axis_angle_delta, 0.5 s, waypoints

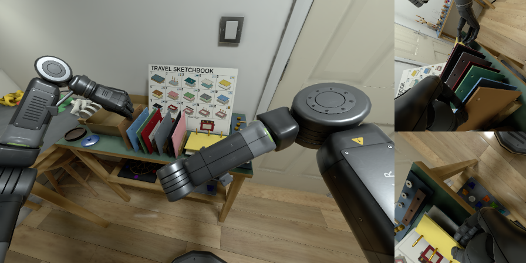R 481 8 864, 98 -14 -13, -15 -14 -98, 10, tips 14 34 124, 20 59 126, 3 59 124, -13 54 122, -27 57 109. L 578 313 950, 42 -5 -91, 12 99 0, 0, tips 15 -41 124, 16 -54 126, 6 -43 66, -9 -40 59, -21 -40 53. Base. Head 4 33. Camera 173 9 1258, 73 6 -68, 7 -100 -1

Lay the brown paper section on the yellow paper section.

right position: -4.1 1.8 3.5; rotation: 0.37 -0.54 0.76 13.4; gripper: 1.2; thumb: 0.0 -0.1 0.0; index: 0.1 0.2 0.0; middle: 0.1 0.0 0.1; ring: 0.0 0.7 0.0; little: 0.0 0.6 0.0
left position: -0.1 -0.2 12.0; thumb: 0.1 -1.5 -0.6; index: 0.3 1.6 -0.7; middle: 0.0 -0.1 -0.4; ring: -0.1 -0.2 -0.2; little: 0.0 -0.1 -0.1
base: 0.0 0.0 0.0
